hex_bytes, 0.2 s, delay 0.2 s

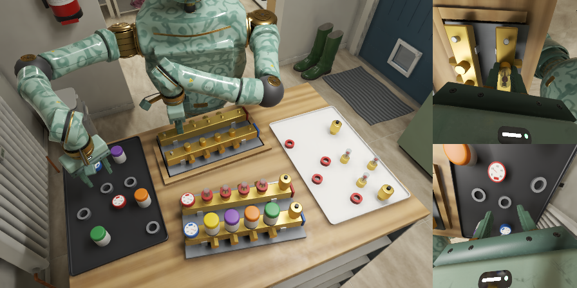R -364 684 450, 0 100 0, -70 0 -72, 52. L -149 692 639, 0 100 0, -18 0 98, 24. Base. Camera 767, -3 78 63, 100 4 0

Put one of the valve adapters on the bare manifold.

8008008008008008008748068068068017FC7A1A83800800800
